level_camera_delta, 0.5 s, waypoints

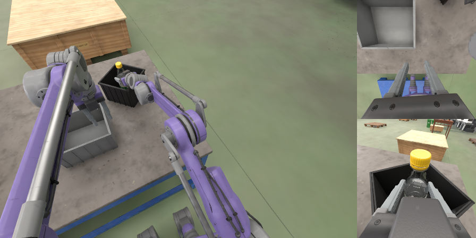R -315 646 753, -57 45 69, 77 0 63, 62. L -279 515 364, 0 100 0, 84 0 54, 43. Camera 776, 0 81 58, 100 0 0

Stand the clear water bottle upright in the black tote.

R500499500500499500518 L500500500500501500500
